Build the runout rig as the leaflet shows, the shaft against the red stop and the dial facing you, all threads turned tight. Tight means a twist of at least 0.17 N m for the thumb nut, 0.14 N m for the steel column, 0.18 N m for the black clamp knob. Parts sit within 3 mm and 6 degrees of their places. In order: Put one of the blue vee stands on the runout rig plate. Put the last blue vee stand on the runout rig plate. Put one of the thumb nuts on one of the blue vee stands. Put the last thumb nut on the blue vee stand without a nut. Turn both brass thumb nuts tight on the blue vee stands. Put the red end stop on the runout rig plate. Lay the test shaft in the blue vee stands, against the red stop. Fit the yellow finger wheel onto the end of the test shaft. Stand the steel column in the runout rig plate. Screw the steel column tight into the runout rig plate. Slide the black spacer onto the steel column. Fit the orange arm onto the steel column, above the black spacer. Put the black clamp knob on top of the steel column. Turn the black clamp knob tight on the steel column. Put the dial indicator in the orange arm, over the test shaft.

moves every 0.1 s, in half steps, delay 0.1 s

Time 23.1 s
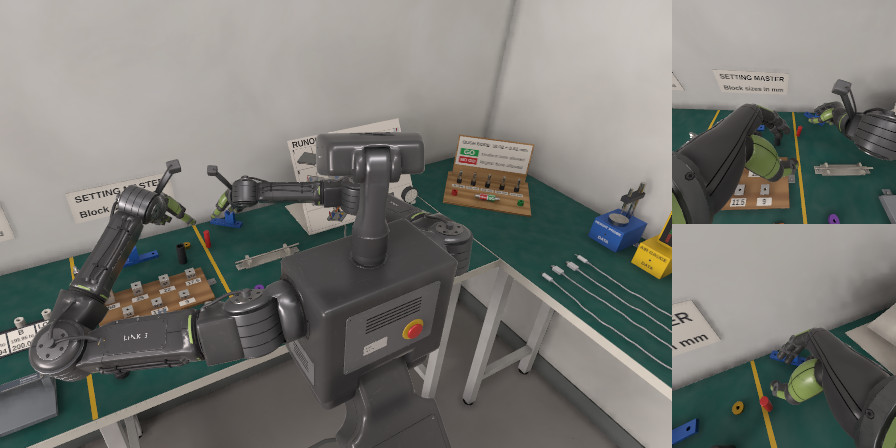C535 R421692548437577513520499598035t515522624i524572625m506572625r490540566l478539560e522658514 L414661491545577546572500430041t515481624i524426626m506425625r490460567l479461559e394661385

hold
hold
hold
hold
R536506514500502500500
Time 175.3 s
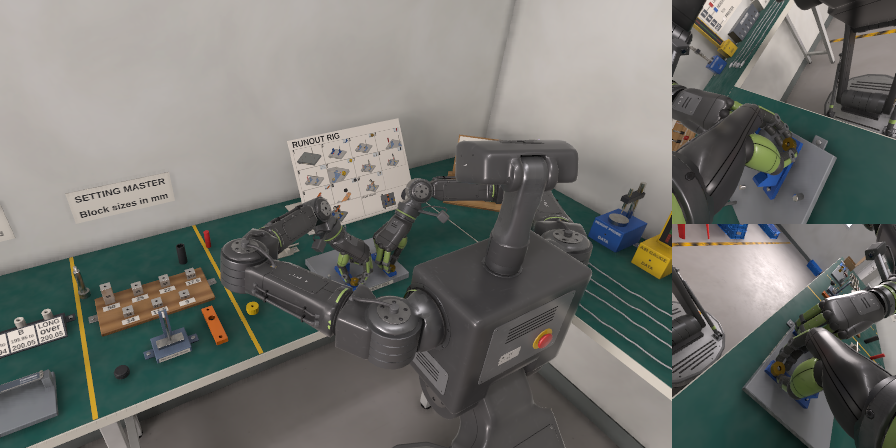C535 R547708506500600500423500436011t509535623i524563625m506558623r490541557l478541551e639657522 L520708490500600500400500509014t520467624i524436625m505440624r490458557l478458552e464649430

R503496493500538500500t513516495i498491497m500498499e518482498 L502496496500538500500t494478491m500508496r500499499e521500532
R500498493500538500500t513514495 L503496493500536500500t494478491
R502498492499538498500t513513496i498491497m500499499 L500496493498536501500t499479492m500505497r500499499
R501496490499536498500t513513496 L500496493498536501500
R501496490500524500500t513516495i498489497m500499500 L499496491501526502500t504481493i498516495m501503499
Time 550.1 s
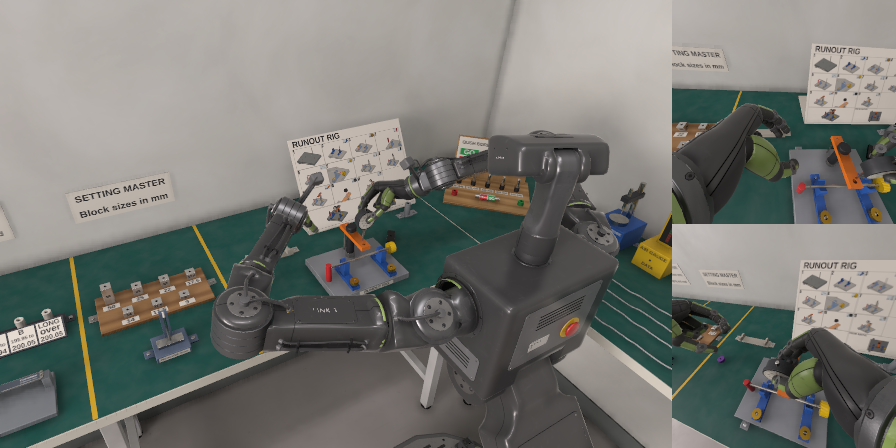C535 R528670511443577470451498587015t515531625i524560626m506561625r490543556l478542551e640631528 L488669497546576546570501429043t515482624i524425625m506424625r490460566l479461559e471637381

hold
hold
R504502499496502501500
R504506499491504501500
R504506499
R504506499
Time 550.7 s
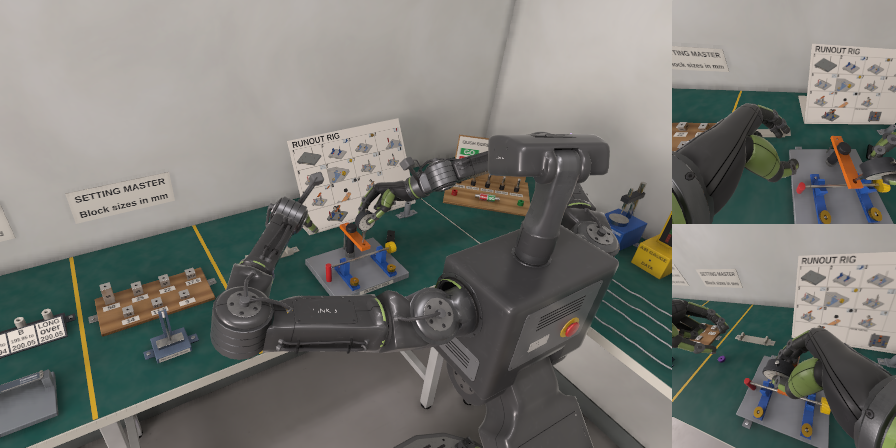C535 R528671511443575468453501588015t515531625i524560626m506561625r490543556l478542551e640632529 L488669497546576546570501429043t515482624i524425625m506424625r490460566l479461559e471637381

R503506498
R503506498e497498499
R502506499
R502504499
hold
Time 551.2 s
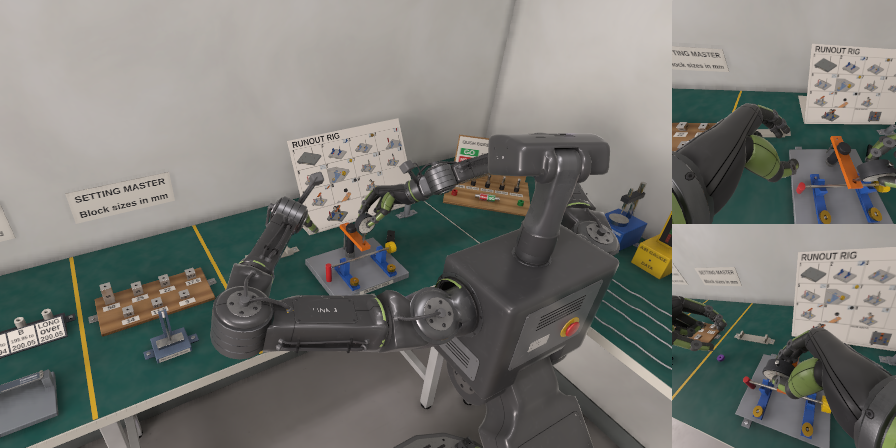C535 R528673511443575468453501588015t515531625i524560626m506561625r490543556l478542551e640633529 L488669497546576546570501429043t515482624i524425625m506424625r490460566l479461559e471637381

R504500499
hold
hold
hold
R503502501499500498500
R503508501
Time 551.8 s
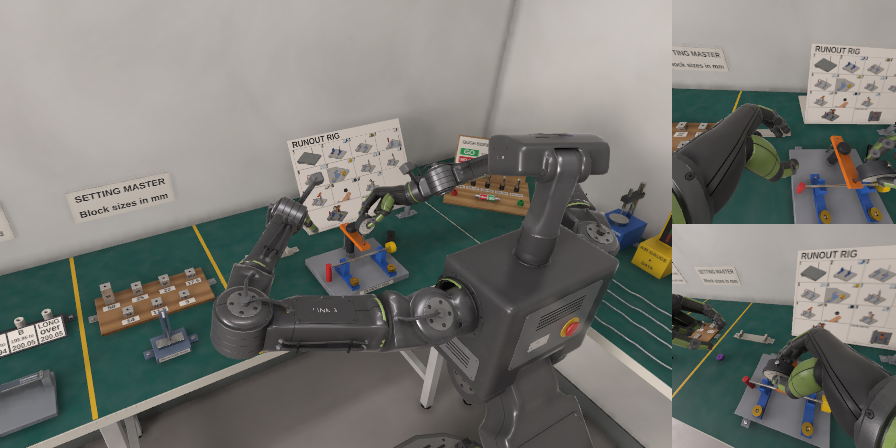C535 R529674511443575468453502588015t515531625i524560626m506561625r490543556l478542551e640633529 L488669497546576546570501429043t515482624i524425625m506424625r490460566l479461559e471637381

R501510497
R499508496
R503502498
R506498501
R507498503
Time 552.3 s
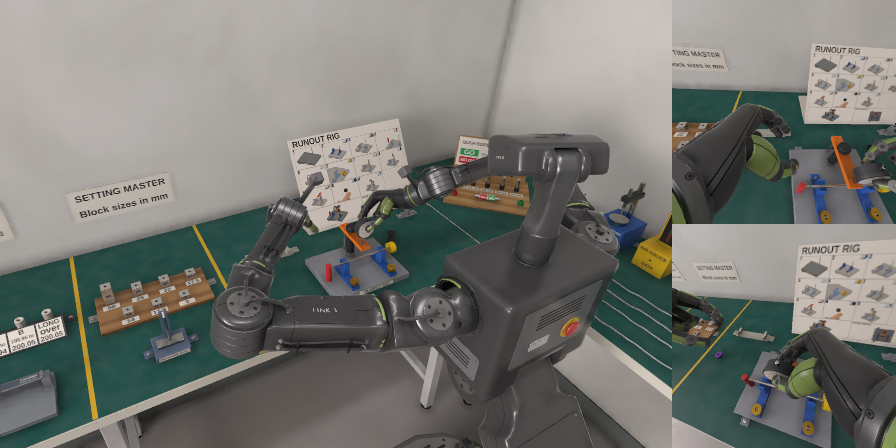C535 R528676510443576468453502588015t515531625i524560626m506561625r490543556l478542551e640635529 L488669497546576546570501429043t515482624i524425625m506424625r490460566l479461559e471637381

R508498502
R504498499
R501498497
R498498497
R498498497
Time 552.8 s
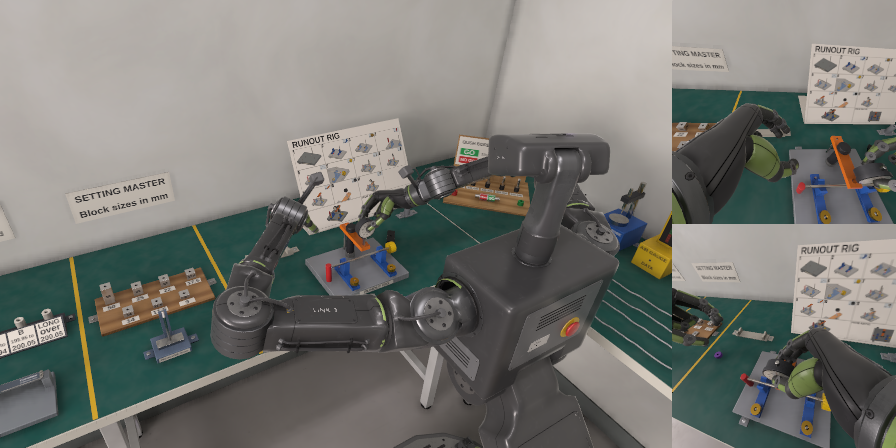C535 R529677511443576468453502588015t515531625i524560626m506561625r490543556l478542551e640635529 L488669497546576546570501429043t515482624i524425625m506424625r490460566l479461559e471637381

R502498499
R507498500
R508500502
R507500503
R504498499
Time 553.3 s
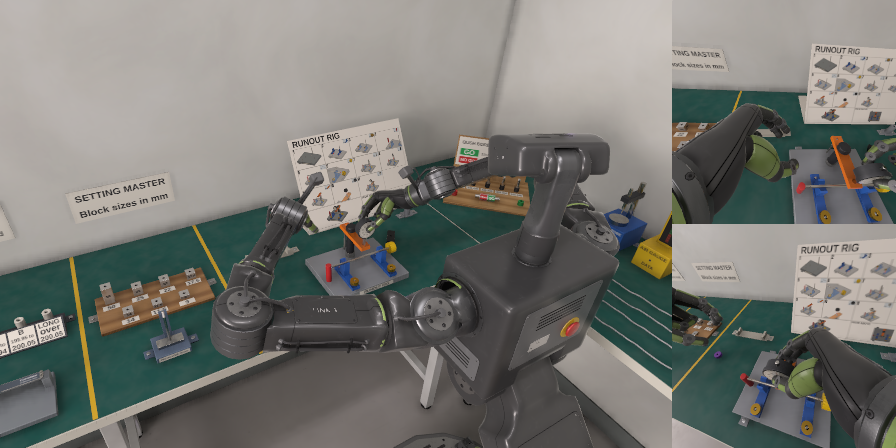C535 R529677511443576468453502588015t515531625i524560626m506561625r490543556l478542551e640635530 L488669497546576546570501429043t515482624i524425625m506424625r490460566l479461559e471637381

R501498497
R498498497
R498498497
R502498499
R506498501
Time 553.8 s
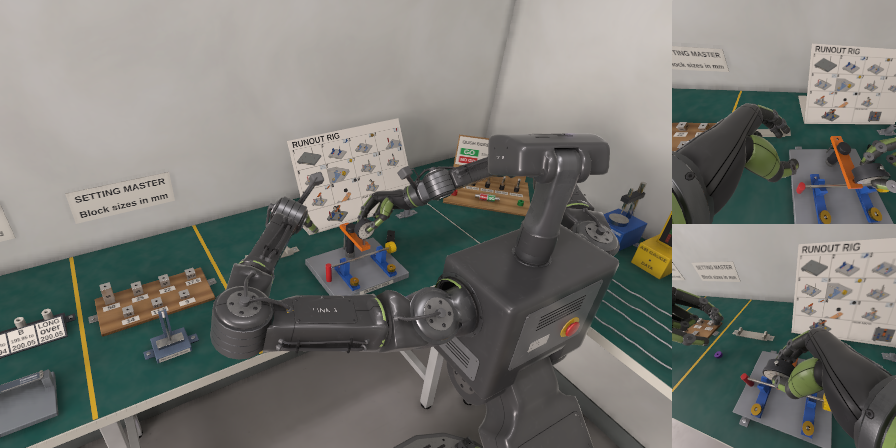C535 R528677510443576468453502588015t515531625i524560626m506561625r490543556l478542551e639636530 L488669497546576546570501429043t515482624i524425625m506424625r490460566l479461559e471637381

R506500501
R504502499
R503502498
hold
hold
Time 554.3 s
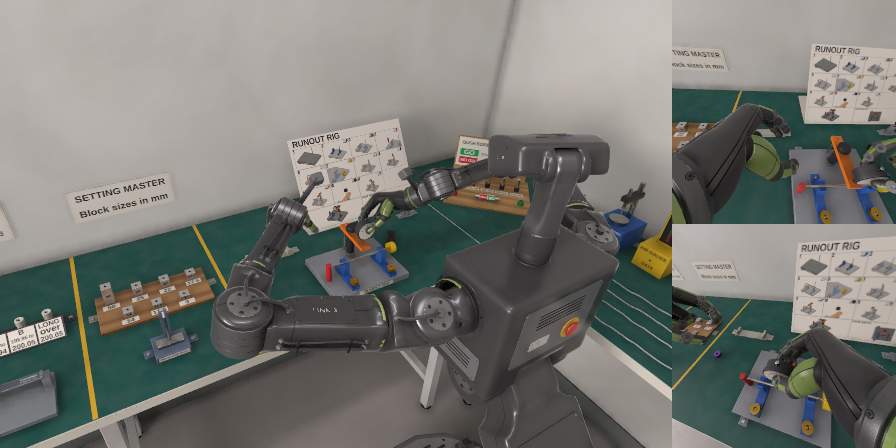C535 R529678511443576468453502588015t515531625i524560626m506561625r490543556l478542551e640636530 L488669497546576546570501429043t515482624i524425625m506424625r490460566l479461559e471637381

R503498501
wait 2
R503508498
R503518498e498508501
R503516498e498508501
R503508498e498506501
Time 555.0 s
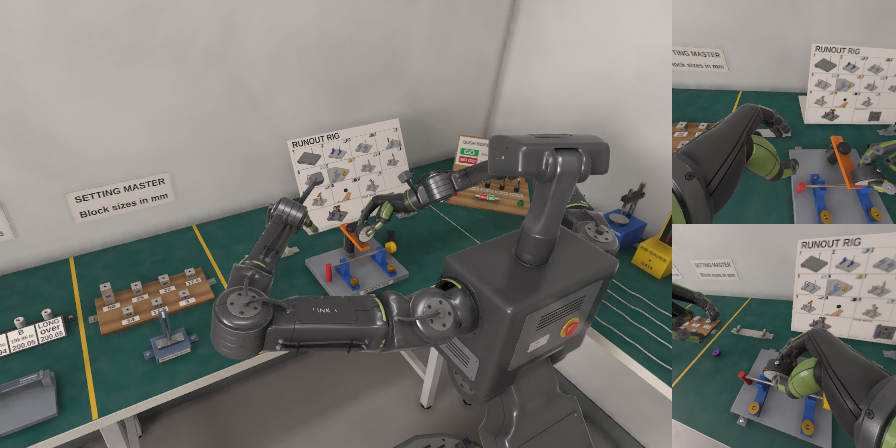C535 R529680511443576468453502588015t515531625i524560626m506561625r490543556l478542551e640638530 L488669497546576546570501429043t515482624i524425625m506424625r490460566l479461559e471637381

R504504499e497502499
hold
R503498501
hold
Rt502517494i498491497m500493497
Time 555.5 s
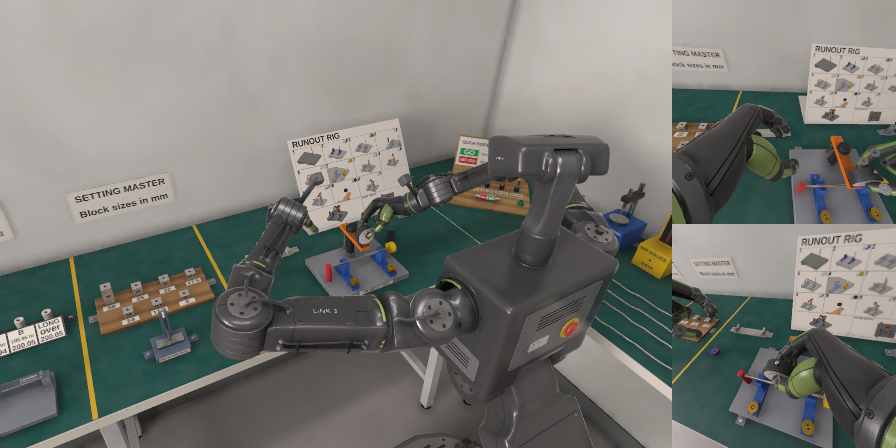C535 R529682511443576468453502588015t516531625i524560626m506561625r490543556l478542551e640638530 L488669497546576546570501429043t515482624i524425625m506424625r490460566l479461559e471637381

Rt501506498i499497499m500497499
Rt500499500i500501500m500501500
Rt500497500i500503500m500503500
Rt500495500i500505500m500505500
Rt500487499i500515499m500514499r500500503l500498504
Rt500490500i500512500m500511500r500499504l500499503
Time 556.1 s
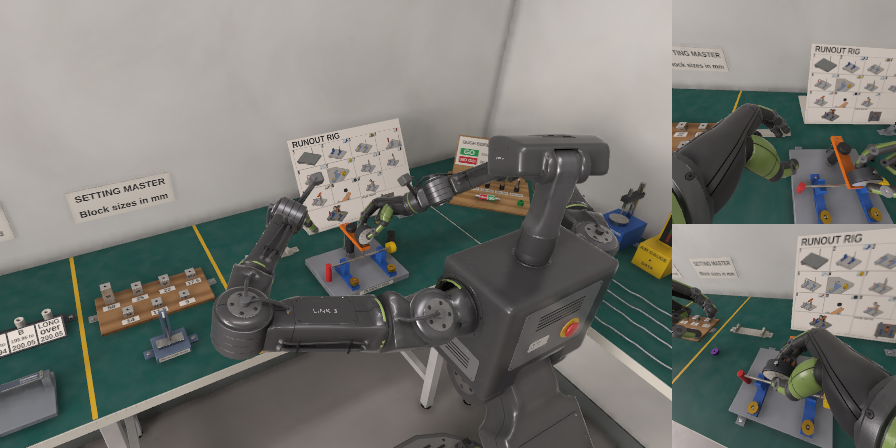C535 R529682511443576468453502588023t516526625i524564626m507565625r490543556l478542551e639638530 L488669497546576546570501429043t515482624i524425625m506424625r490460566l479461559e471637381

Rt500494500r500498507l501498506
Rt499500500r500499504l501499504
Rr500501504l500500503
Rt500501500r500500502l500500502
Rr500500502
